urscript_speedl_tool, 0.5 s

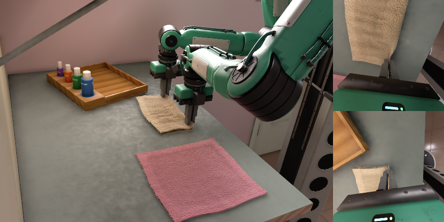R 29 497 1039, -1 100 1, 91 1 42, 5. L 109 496 852, -1 100 0, 91 1 42, 5. Base. Camera 523, 3 48 88, 100 -7 0

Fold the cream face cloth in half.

speedl(in_tool([0.001, 0.010, 0.002, 0.00, 0.00, 0.02]), a=5) # right
rq_move(209) # right
speedl(in_tool([0.000, 0.010, 0.000, 0.00, 0.00, 0.00]), a=5) # left
rq_move(209) # left
set_base([0.000, 0.000, 0.000])
